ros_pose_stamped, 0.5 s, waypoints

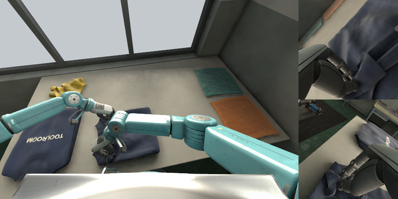R 233 202 793, -20 -5 -98, -19 98 -1, 2, tips 15 33 125, 24 48 125, 3 51 126. L 414 223 793, 0 0 -100, -19 98 0, 2, tips 14 -33 125, 20 -50 125, 4 -50 125. Base. Head 0 55. Camera 130 0 1382, 57 0 -82, 0 -100 0
right_pose: {position: {x: 0.2330, y: 0.2020, z: 0.7931}, orientation: {x: 0.095, y: -0.990, z: 0.015, w: 0.103}}
right_gripper: {position: 0.0019}
right_thumb: {thumb_x: 0.0152, thumb_y: 0.0330, thumb_z: 0.1253}
right_index: {index_x: 0.0239, index_y: 0.0484, index_z: 0.1251}
right_middle: {middle_x: 0.0032, middle_y: 0.0514, middle_z: 0.1261}
left_pose: {position: {x: 0.4143, y: 0.2233, z: 0.7929}, orientation: {x: -0.095, y: 0.995, z: 0.001, w: 0.002}}
left_gripper: {position: 0.0020}
left_thumb: {thumb_x: 0.0139, thumb_y: -0.0330, thumb_z: 0.1246}
left_index: {index_x: 0.0203, index_y: -0.0500, index_z: 0.1250}
left_middle: {middle_x: 0.0042, middle_y: -0.0499, middle_z: 0.1255}
base: {forward: 0.0000, left: 0.0000, turn_left: 0.000}
head: {pan: 0.001, tilt: 0.959}

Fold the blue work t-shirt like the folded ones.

right_pose: {position: {x: 0.2327, y: 0.2021, z: 0.7924}, orientation: {x: 0.095, y: -0.990, z: 0.014, w: 0.104}}
right_gripper: {position: 0.0486}
right_thumb: {thumb_x: 0.0147, thumb_y: 0.0104, thumb_z: 0.1251}
right_index: {index_x: 0.0223, index_y: 0.0805, index_z: 0.1264}
right_middle: {middle_x: 0.0046, middle_y: 0.0810, middle_z: 0.1269}
left_pose: {position: {x: 0.4145, y: 0.2233, z: 0.7927}, orientation: {x: -0.095, y: 0.995, z: 0.001, w: 0.002}}
left_gripper: {position: 0.0488}
left_thumb: {thumb_x: 0.0153, thumb_y: -0.0105, thumb_z: 0.1242}
left_index: {index_x: 0.0212, index_y: -0.0782, index_z: 0.1260}
left_middle: {middle_x: 0.0038, middle_y: -0.0823, middle_z: 0.1252}
base: {forward: 0.0000, left: -0.0002, turn_left: 0.000}
head: {pan: 0.003, tilt: 0.957}
